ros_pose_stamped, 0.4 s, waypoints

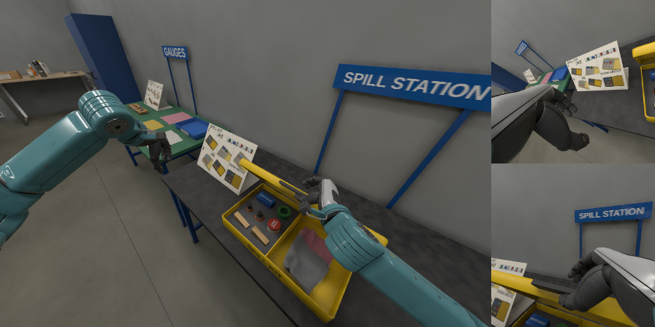R 495 -98 332, 60 49 -63, 78 -53 33, 35, tips 15 21 125, 21 71 125, 4 72 126. L 476 339 393, 0 0 -100, -97 -26 0, 47, tips 15 -16 124, 21 -77 125, 4 -78 125. Base. Camera 114 15 702, 79 14 -60, 17 -99 0
right_pose: {position: {x: 0.4946, y: -0.0978, z: 0.3320}, orientation: {x: -0.764, y: -0.482, z: -0.427, w: 0.052}}
right_gripper: {position: 0.0349}
right_thumb: {thumb_x: 0.0148, thumb_y: 0.0214, thumb_z: 0.1245}
right_index: {index_x: 0.0210, index_y: 0.0707, index_z: 0.1249}
right_middle: {middle_x: 0.0043, middle_y: 0.0718, middle_z: 0.1257}
left_pose: {position: {x: 0.4757, y: 0.3385, z: 0.3928}, orientation: {x: 0.792, y: -0.610, z: 0.000, w: 0.002}}
left_gripper: {position: 0.0466}
left_thumb: {thumb_x: 0.0151, thumb_y: -0.0161, thumb_z: 0.1242}
left_index: {index_x: 0.0211, index_y: -0.0774, index_z: 0.1253}
left_middle: {middle_x: 0.0041, middle_y: -0.0780, middle_z: 0.1253}
base: {forward: 0.0000, left: 0.0000, turn_left: 0.000}

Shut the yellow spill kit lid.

right_pose: {position: {x: 0.4914, y: -0.0959, z: 0.3288}, orientation: {x: -0.761, y: -0.484, z: -0.430, w: 0.045}}
right_gripper: {position: 0.0330}
right_thumb: {thumb_x: 0.0158, thumb_y: 0.0238, thumb_z: 0.1237}
right_middle: {middle_x: 0.0043, middle_y: 0.0717, middle_z: 0.1258}
left_pose: {position: {x: 0.4761, y: 0.3384, z: 0.3927}, orientation: {x: 0.792, y: -0.610, z: 0.000, w: 0.002}}
left_gripper: {position: 0.0471}
left_thumb: {thumb_x: 0.0152, thumb_y: -0.0154, thumb_z: 0.1243}
left_index: {index_x: 0.0211, index_y: -0.0776, index_z: 0.1254}
left_middle: {middle_x: 0.0041, middle_y: -0.0780, middle_z: 0.1252}
base: {forward: -0.0001, left: -0.0002, turn_left: 0.000}
